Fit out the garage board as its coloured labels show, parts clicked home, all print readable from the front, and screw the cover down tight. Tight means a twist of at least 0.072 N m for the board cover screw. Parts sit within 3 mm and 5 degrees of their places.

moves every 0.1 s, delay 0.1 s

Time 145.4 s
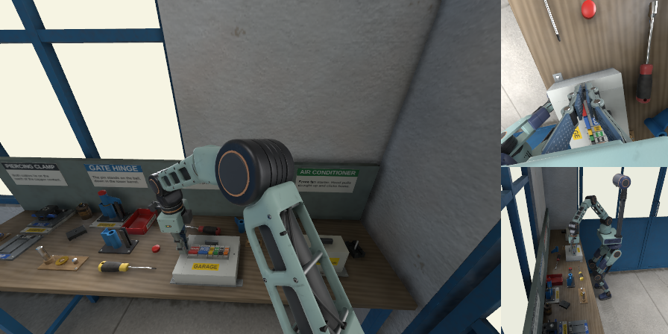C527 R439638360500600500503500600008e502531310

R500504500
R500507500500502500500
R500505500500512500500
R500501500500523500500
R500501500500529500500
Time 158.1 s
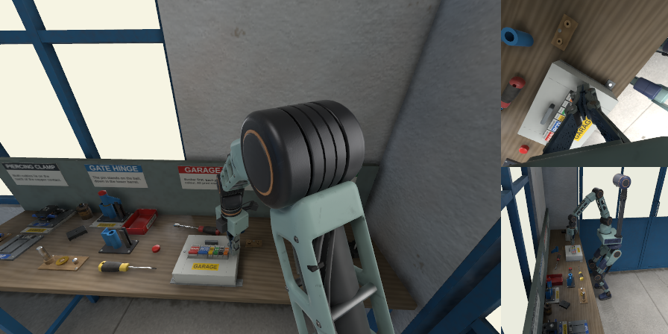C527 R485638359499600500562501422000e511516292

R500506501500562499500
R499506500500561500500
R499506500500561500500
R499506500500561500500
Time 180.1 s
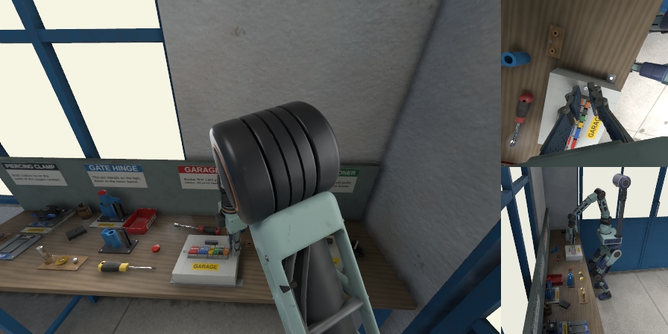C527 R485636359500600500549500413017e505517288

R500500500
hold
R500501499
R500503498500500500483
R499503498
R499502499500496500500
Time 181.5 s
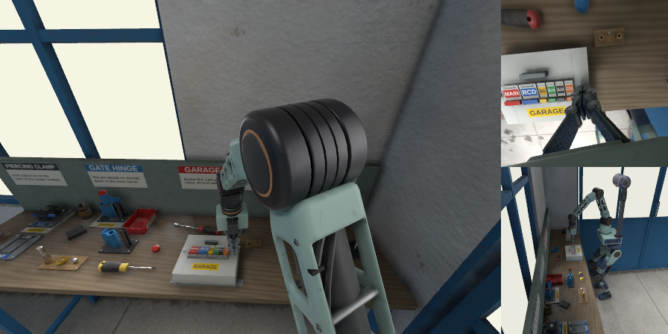C527 R485637358500600500597500524000e511516291

R500500500500444500500
R500500500500444500500e506500503
R500500500500443500500
R500500500500445500500
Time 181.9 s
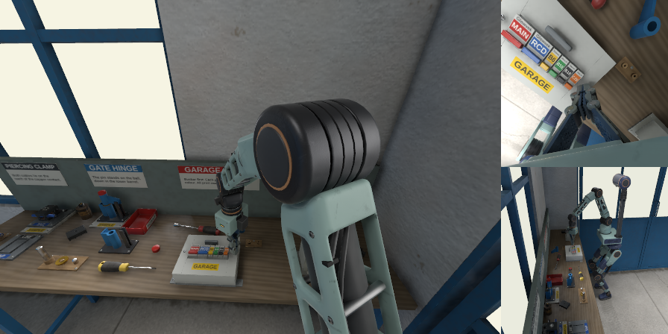C527 R485637358500600500537500593000e516515293

R501500501500445500500
R500501500500443500500
R500501500500444499500
R501500500500444499500
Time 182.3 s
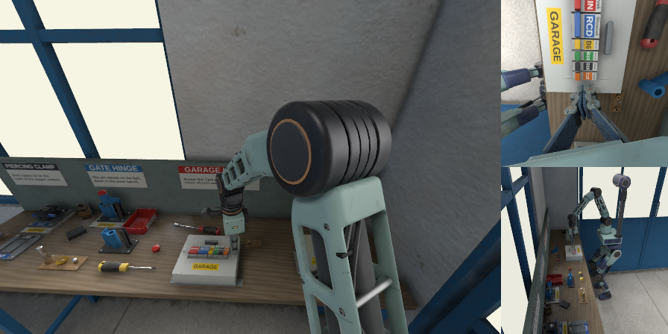C527 R485637358500600500455500589000e520516295

R500500500499445500500
R500500500499444500500
R500500500500444500500
R500500500500444500500
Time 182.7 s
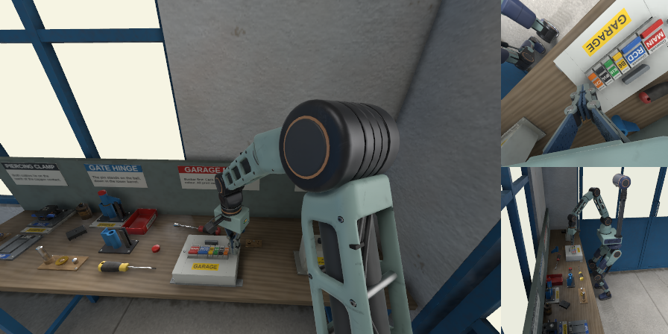C527 R485637358500600500404500527000e524516297

R500501500500444500500
R500502500500447500500
R500505500500468500500
R500509500500493500500
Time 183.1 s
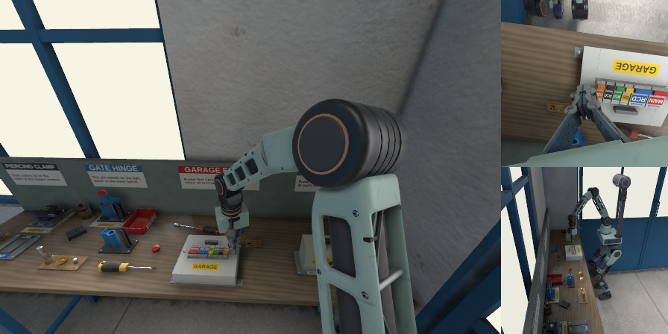C527 R485638358500600501408500461000e527517299

R500512500500523500500e490502503
R500514500500547500500
R500515500499558500500
R500515500499561500500
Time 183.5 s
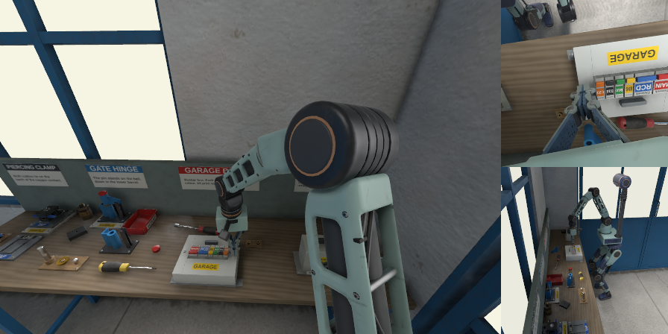C527 R485639359500600501401499513000e523517300

R500515501500561500500
R500515501500562500500
R500515501499562500500
R500515501499562500500
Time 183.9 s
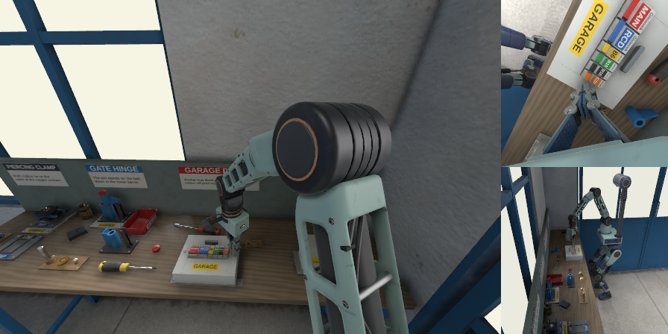C527 R485639359499600501447499585000e519516297

R500515501499562499500e482504500
R500515501499562499500e481504499
R500515501499562499500
R500515501500561500500
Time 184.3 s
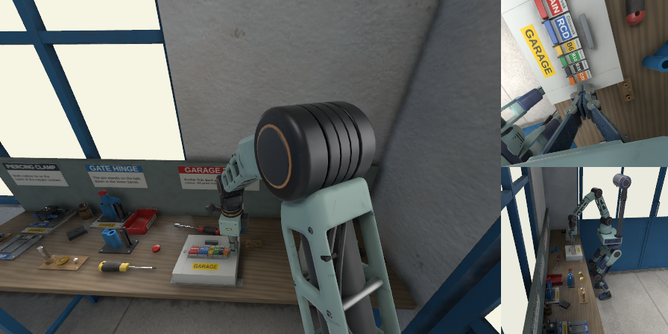C527 R485639359500600500523500597000e515516295

R500515501500562500500
R500515501499562500500
R500515501499562500500
R500515500499562499500
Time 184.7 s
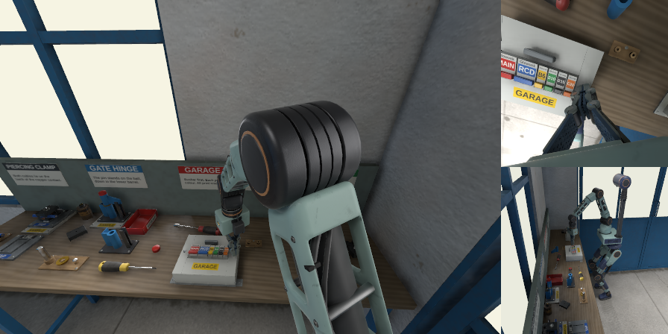C527 R485639359499600500590501543000e510516293

R499515500499562499500
R499515500499561500500e480506498
R499515500500562500500
R499515500499561499500
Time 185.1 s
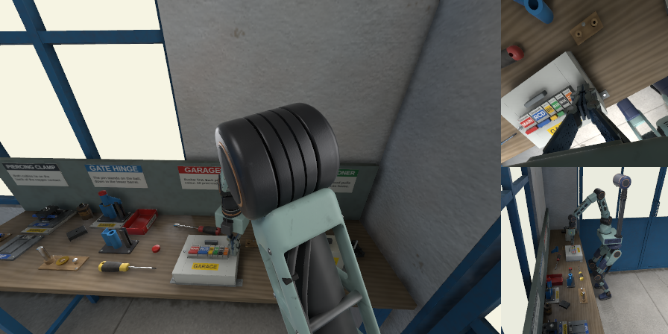C527 R485639359499600500590501456000e505517291

R499515500499562499500
R499515500499561500500
R499515500500562500500
R499515499499561499500
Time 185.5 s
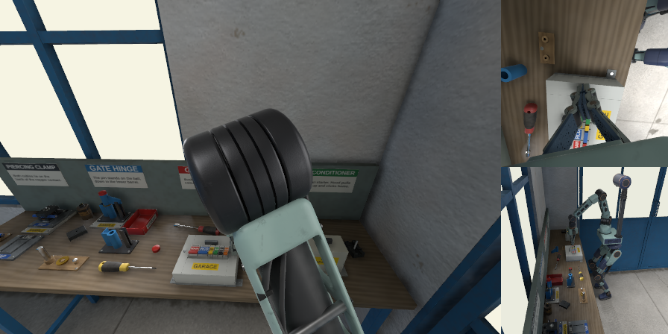C527 R485639360499600501510501401000e497519288

R499515499499562499500
R499515499499562500500e474513496
R498515499499561500500
R498515499499557499500
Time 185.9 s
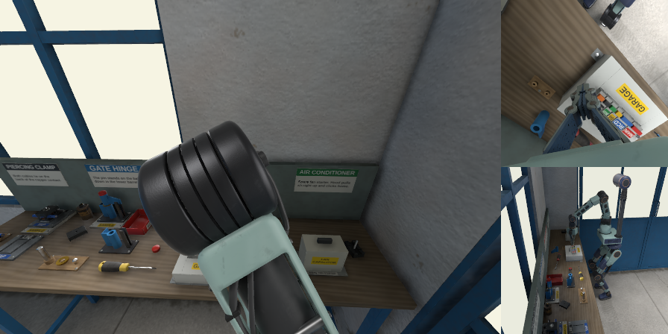C527 R485639359499600500429500430000e489522285

R498514499499537499500
R497514499500515499500
hold
hold
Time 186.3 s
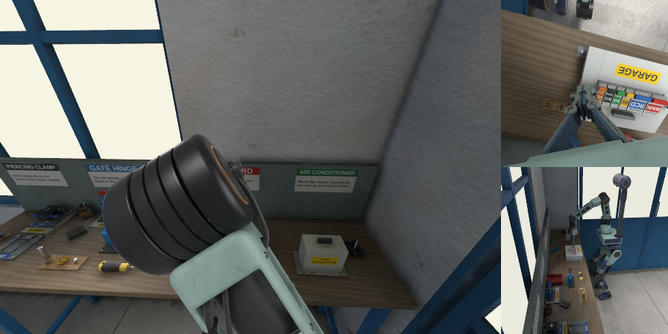C527 R485639359500600501410501456000e486524283

R498504499
R498496499499497500500
R498495499499476501500
R500496500500453500500
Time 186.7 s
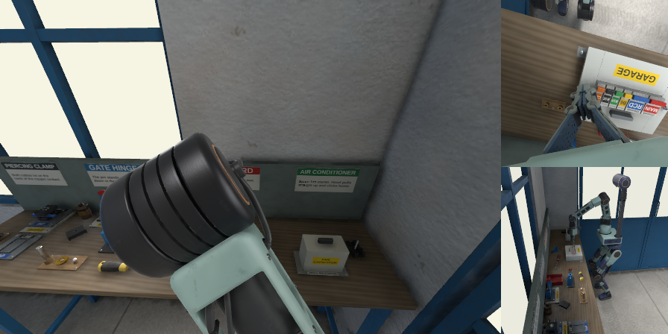C527 R485638358500600500418500442000e489522283

R500499501500443500500
R499500500500441500500
R500500500500441500500
R501500501500441501500
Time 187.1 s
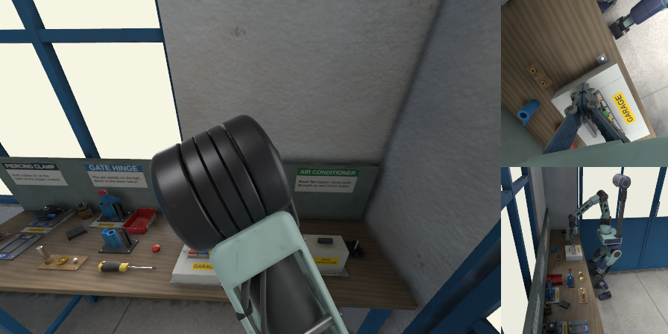C527 R485637358501600500492500400000e496519285

R500500500500441501500
R500500500500440500500
R500500500501440500500
R500500501500441500500e510497504
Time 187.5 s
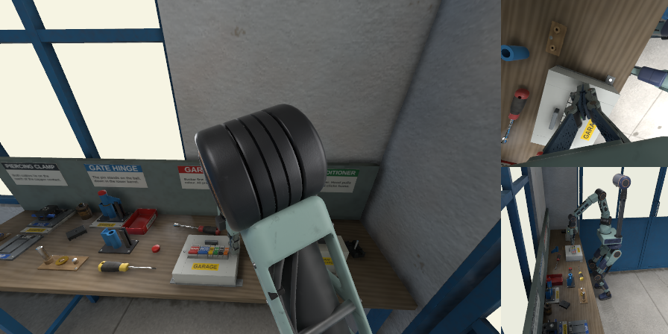C527 R485637358500600500565500424000e502517287

R501501500500441500500
R500501500500441500500
R500500500500441500500
R500500500500441500500
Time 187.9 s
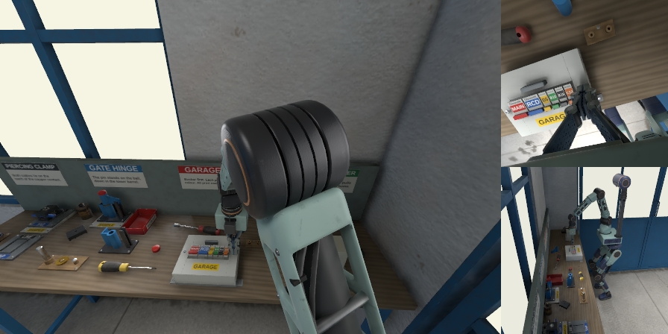C527 R485637358500600500599500513000e508516290

R500501500500440500500
R501501500500441500500
R500500500500440500500
R500500500500440500500
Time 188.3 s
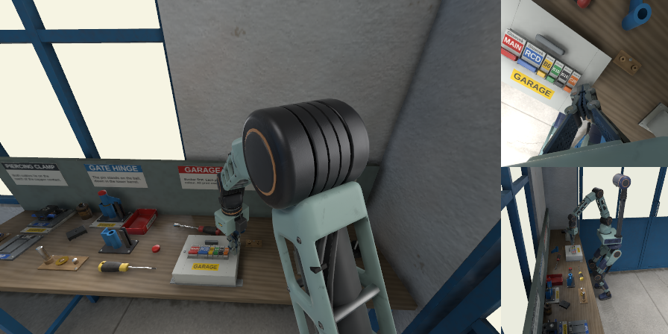C527 R485638359500600500552500586000e513516292

R500500500500440499500
R500500500500440499500e506500503
R500500500500440500500
R500501500500440500500
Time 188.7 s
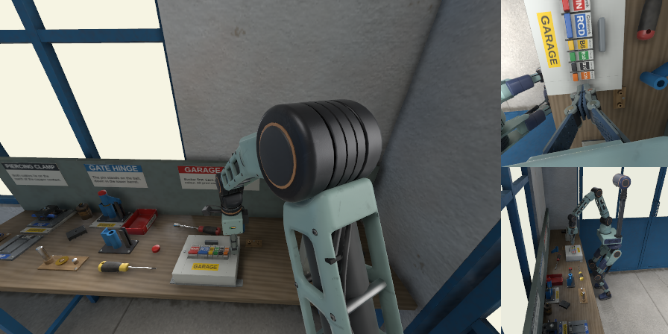C527 R485637358500600500465500594000e517516294

R501501500500440500500
R500501499499441500500
R500500499499441500500
R500500500500441500500
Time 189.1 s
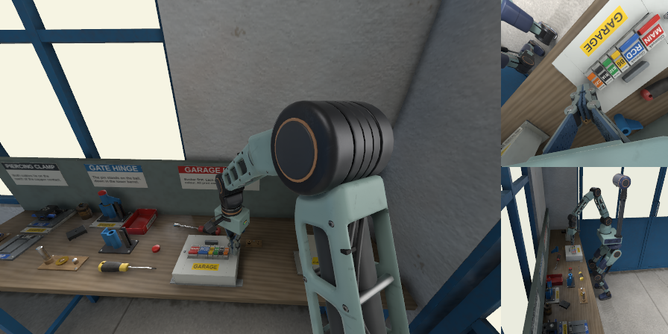C527 R485638358500600500409500541000e520516295

R500500501500440500500
R500502500500444500500
R500506500500466500500
R500510500500491500500
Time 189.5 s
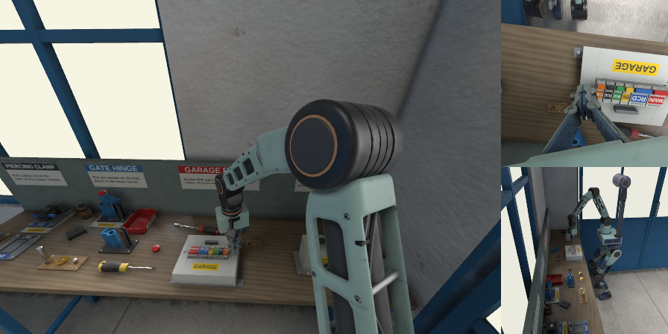C527 R485639358500600500409500459000e525517299

R500512500500523500500
R500515500500548500500
R500516500500558500500
R500516501499562500500
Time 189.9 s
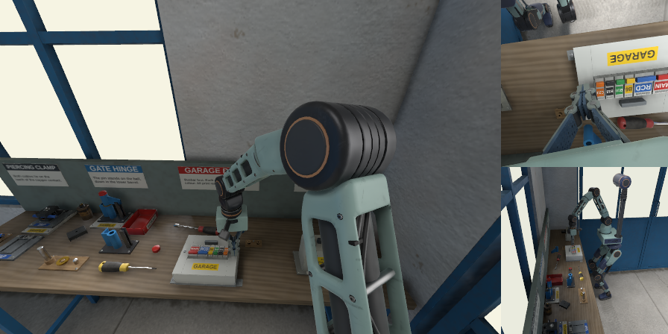C527 R485639359499600501401499512000e522517299

R500516501499562500500
R500516501499561500500
R500516501499562499500
R500516501499562499500
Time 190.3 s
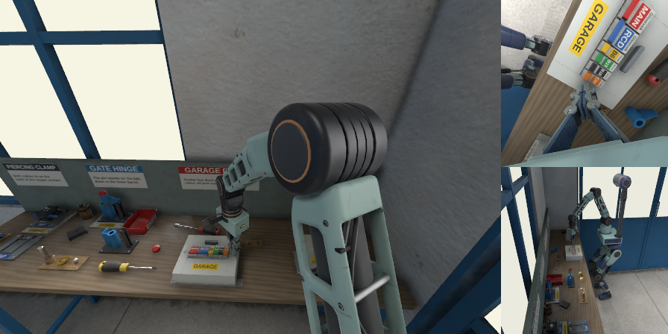C527 R485639359499600500447499585000e518516297

R500516501500562500500
R500516501500561500500
R500515501499562499500
R500515501499562499500
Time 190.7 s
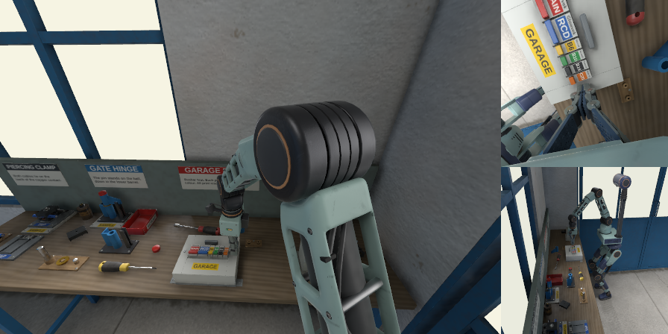C527 R485639359499600501534500594000e513516294

R500515500499562500500
R500515500500562500500e482505499
R500515500499561499500e480506499
R499515500499562499500e481506500
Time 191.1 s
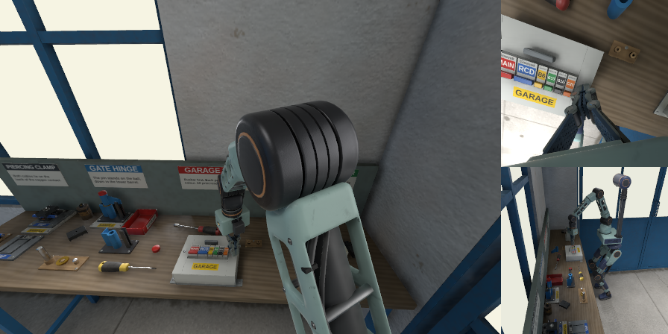C527 R485639359499600501590500543000e510517293

R499515500499562500500e482506499
R499515500500562500500
R499515501499562499500
R499515501499561499500
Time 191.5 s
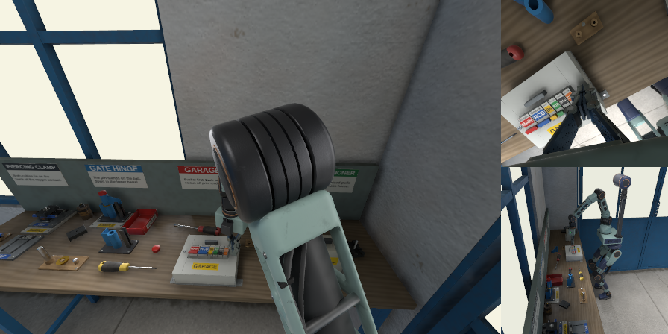C527 R485639359499600500584501446000e502518290

R499515500499562500500
R499515500500562500500
R499515500499561499500
R499515500499561499500e474512497
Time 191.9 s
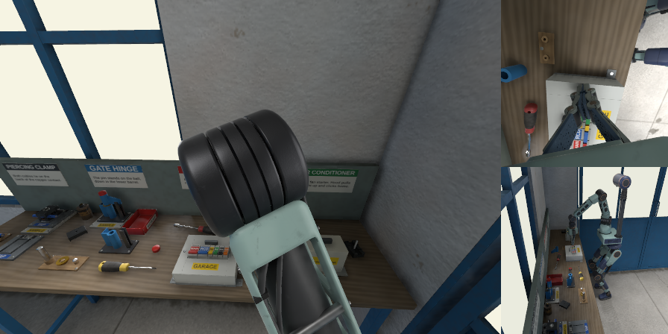C527 R485639360499600501510501400000e496520288

R499515499499561499500
R499515499499562499500
R498515499499562499500e471516495
R498515499500557499500e470518494
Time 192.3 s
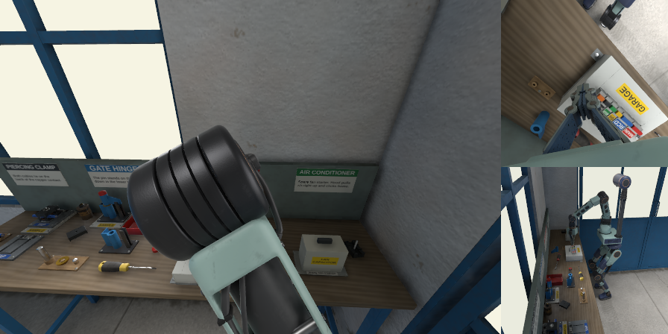C527 R485639359499600500437500422000e490522285

R498515499500537499500e478514497
hold
R497515500499503500500
hold
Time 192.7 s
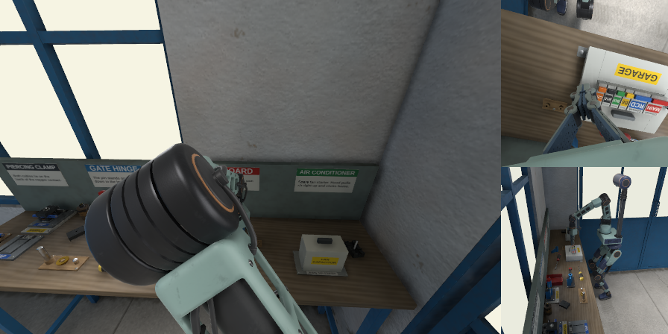C527 R485639359500600501410500456000e483526283

R497512500500501500511
R498497499500500500500
R498482500499496500500
R500481501500483500500
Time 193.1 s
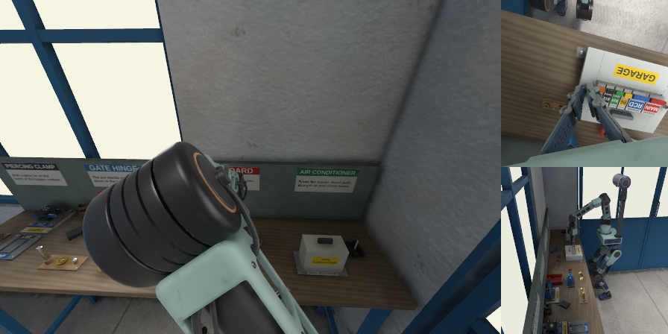C528 R485636358500600500412500453016e485524280

R500491500501470500500
R500500501500464500500
R500500500500462500500
R501500500500462500500
